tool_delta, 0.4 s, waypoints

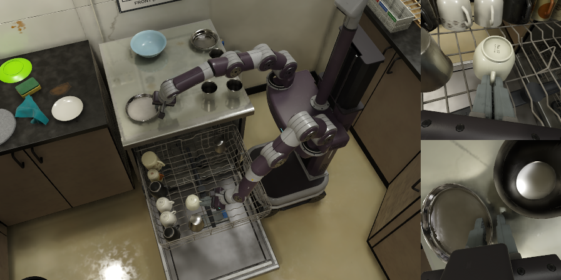R -232 1368 1031, -31 90 31, 95 29 10, 21. L -38 1687 691, -75 65 8, 10 0 99, 7. Base. Camera 2241, 0 85 53, 100 0 0

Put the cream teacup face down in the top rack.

R500500504500500500500 L499500500500499500493 B500500500
